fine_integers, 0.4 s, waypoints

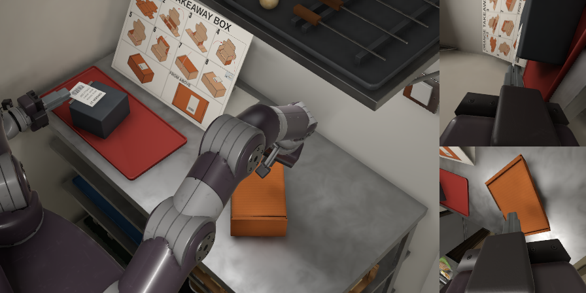R 589 -9 161, 6 37 -93, 44 -84 -31, 0. L 434 580 81, 100 -7 1, 1 0 -100, 0. Base. Camera -165 -621 1311, 46 47 -75, 71 -71 0
58855,-905,16056,-27103,-6072,-1990,0,43364,57961,8051,-11701,12576,-12631,0,0,0,0

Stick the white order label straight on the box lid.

59019,-1076,16135,-27104,-6073,-1990,0,43237,57851,11935,-11739,12531,-12583,0,11,-2,0
